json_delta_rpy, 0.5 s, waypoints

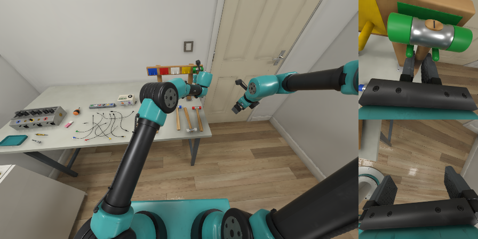R 550 -365 240, 43 -9 -90, 48 -82 31, 94. L 871 -156 231, 89 6 -46, 7 -100 0, 17. Camera 49 -2 680, 67 -2 -74, -2 -100 0

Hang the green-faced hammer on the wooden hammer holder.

{"left": {"grip": 0.36}}
